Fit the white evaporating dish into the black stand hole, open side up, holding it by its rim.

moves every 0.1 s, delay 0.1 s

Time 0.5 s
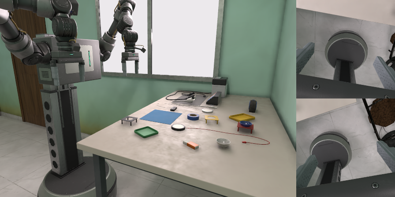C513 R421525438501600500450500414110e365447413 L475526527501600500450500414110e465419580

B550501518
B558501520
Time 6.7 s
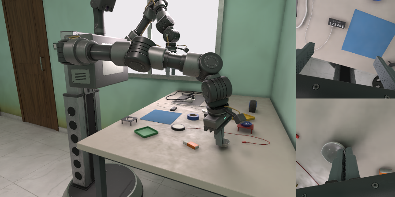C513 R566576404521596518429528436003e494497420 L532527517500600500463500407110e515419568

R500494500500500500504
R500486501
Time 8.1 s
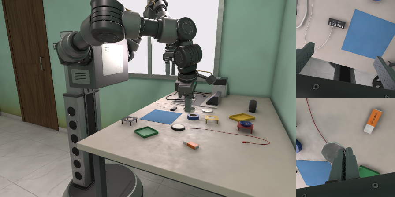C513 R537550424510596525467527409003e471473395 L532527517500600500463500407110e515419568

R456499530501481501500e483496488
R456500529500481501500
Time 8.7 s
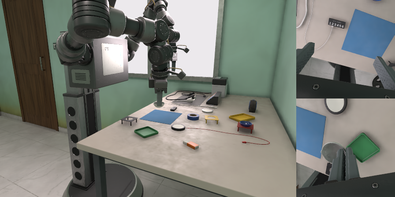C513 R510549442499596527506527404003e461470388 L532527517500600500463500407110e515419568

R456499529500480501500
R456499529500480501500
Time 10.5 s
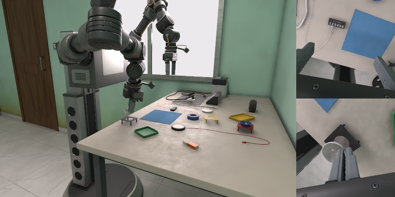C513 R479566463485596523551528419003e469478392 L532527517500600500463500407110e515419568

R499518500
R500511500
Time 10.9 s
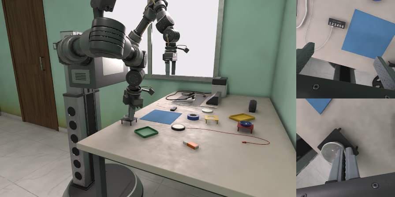C513 R479572463485596524551528418003e471485392 L532527517500600500463500407110e515419568

hold
R500501500498500499500
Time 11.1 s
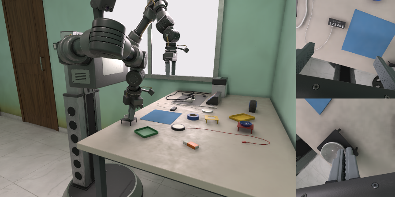C513 R479572463486596524551528418003e471486392 L532527517500600500463500407110e515419568

R500500500496500498513
R500500500496500498500
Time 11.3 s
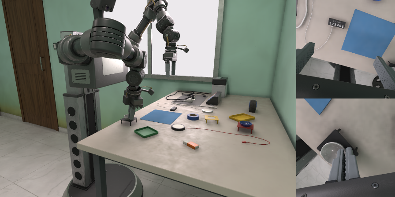C513 R479572463486597522551526418003e471485392 L532527517500600500463500407110e515419568

R500500500
hold
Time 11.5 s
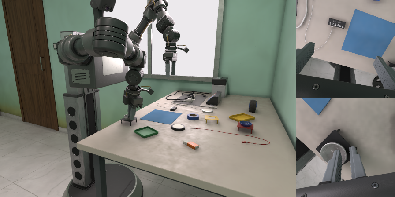C513 R479573463488597520551523417016e473485394 L532527517500600500463500407110e515419568

R500498499
R501491498
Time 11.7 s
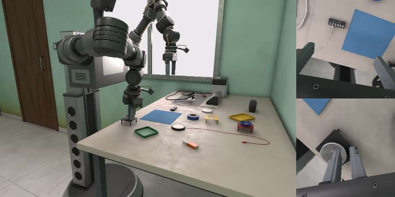C513 R479573463488597519551523417016e473485394 L532527517500600500463500407110e515419568

R502483497
R503473496
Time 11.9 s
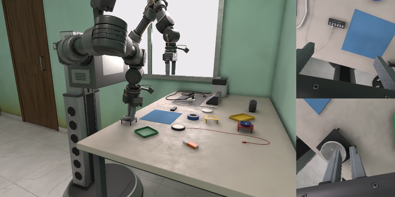C513 R479570463488597520551523417016e472483394 L532527517500600500463500407110e515419568

R504466494500500500540e487469496
R505463493500500500540
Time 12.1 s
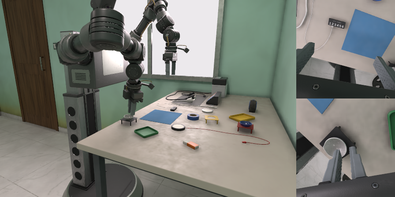C513 R480564462488597520551523417016e471479393 L532527517500600500463500407110e515419568

R505462493500500500540
R504467494500500501540
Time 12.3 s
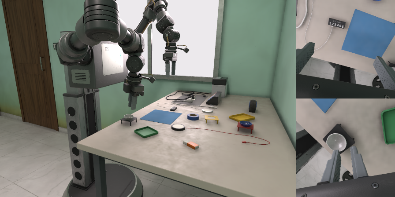C513 R481556460488597520551523417027e467472392 L532527517500600500463500407110e515419568

R503476495500500501540
R502487497500500500540
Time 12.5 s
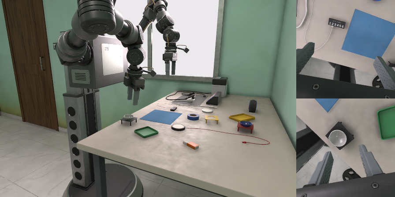C513 R481550459488597519551523417056e464467392 L532527517500600500463500407110e515419568

R500495499500499500540
R499500500500499500533
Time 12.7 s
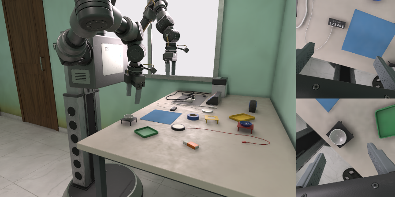C513 R482547458488597520551523417084e463465391 L532527517500600500463500407110e515419568

R500500501500500500500
hold
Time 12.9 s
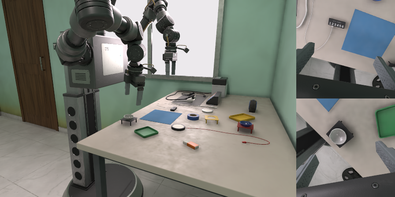C513 R482548458488597519552523418110e462465391 L532527517500600500463500407110e515419568

R500500500
hold
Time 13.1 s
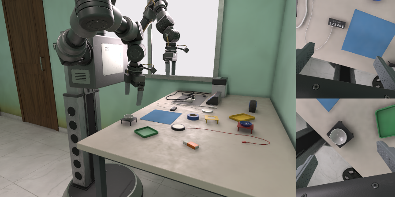C513 R482547458488597520552523418110e463464391 L532527517500600500463500407110e515419568

hold
hold
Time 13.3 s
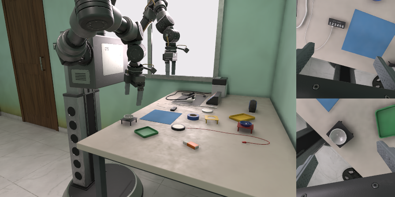C513 R482547458488597520552523418110e462465391 L532527517500600500463500407110e515419568

hold
hold
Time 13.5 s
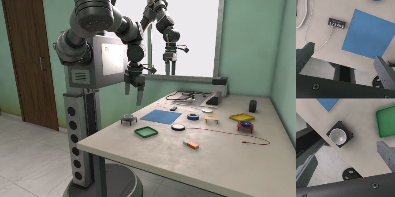C513 R482548458488597520552523418110e462465391 L532527517500600500463500407110e515419568

hold
hold
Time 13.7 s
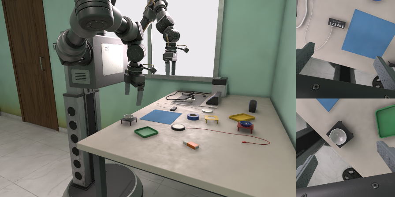C513 R482548458488597520552523418110e462465391 L532527517500600500463500407110e515419568

done
